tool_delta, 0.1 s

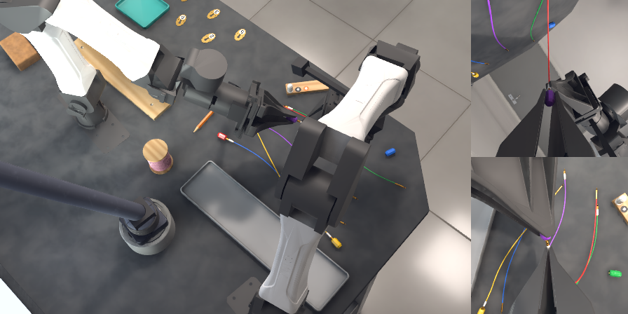R 44 955 552, -48 87 13, 29 2 96, 2. L 11 953 563, 90 32 -29, 43 -69 58, 11. Camera 1073, -8 89 45, 100 9 0

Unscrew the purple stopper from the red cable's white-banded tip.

R500500500500500500498 L500500500500501449498
